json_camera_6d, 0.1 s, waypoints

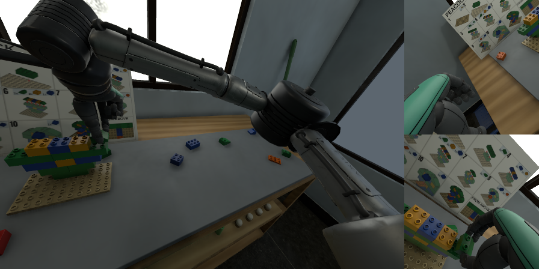R -241 -4 319, -17 83 53, -43 -54 72, 26, tips 15 25 124, 24 66 126, 6 66 125, -10 42 56, -22 42 51. L -493 73 -49, -18 84 52, 36 54 -76, 53, tips 15 -13 125, 21 -81 125, 4 -81 126, -12 -82 122, -27 -84 109. Base. Head -28 12. Camera 343, 18 -83 -52
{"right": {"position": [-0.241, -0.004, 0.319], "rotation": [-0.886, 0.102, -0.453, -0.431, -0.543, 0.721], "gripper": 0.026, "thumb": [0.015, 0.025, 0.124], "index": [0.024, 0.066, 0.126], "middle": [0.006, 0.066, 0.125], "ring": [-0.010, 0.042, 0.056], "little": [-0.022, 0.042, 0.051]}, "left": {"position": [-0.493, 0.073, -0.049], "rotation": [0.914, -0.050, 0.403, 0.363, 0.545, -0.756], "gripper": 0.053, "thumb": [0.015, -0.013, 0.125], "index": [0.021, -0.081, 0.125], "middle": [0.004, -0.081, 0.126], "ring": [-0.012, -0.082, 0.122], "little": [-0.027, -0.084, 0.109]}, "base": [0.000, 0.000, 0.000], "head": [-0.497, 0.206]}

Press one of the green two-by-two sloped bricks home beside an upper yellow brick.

{"right": {"position": [-0.245, 0.000, 0.319], "rotation": [-0.895, 0.078, -0.440, -0.405, -0.558, 0.724], "gripper": 0.012, "thumb": [0.018, 0.050, 0.116], "index": [0.022, 0.052, 0.122], "middle": [0.006, 0.056, 0.122], "ring": [-0.010, 0.042, 0.057], "little": [-0.021, 0.041, 0.052]}, "left": {"position": [-0.492, 0.072, -0.050], "rotation": [0.914, -0.056, 0.401, 0.364, 0.547, -0.754], "gripper": 0.053, "thumb": [0.015, -0.013, 0.125], "index": [0.021, -0.082, 0.126], "middle": [0.004, -0.081, 0.126], "ring": [-0.012, -0.082, 0.122], "little": [-0.027, -0.084, 0.109]}, "base": [0.000, 0.000, 0.000], "head": [-0.487, 0.202]}
